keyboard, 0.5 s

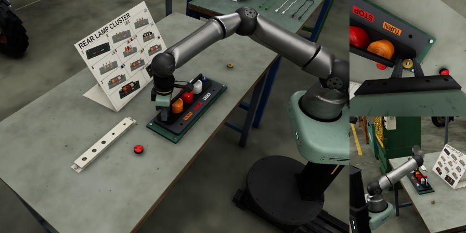R -33 751 724, 0 100 0, -9 0 -100, 27. Base. Camera 810, 0 73 69, 100 -1 0

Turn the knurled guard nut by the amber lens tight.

> e58 x10
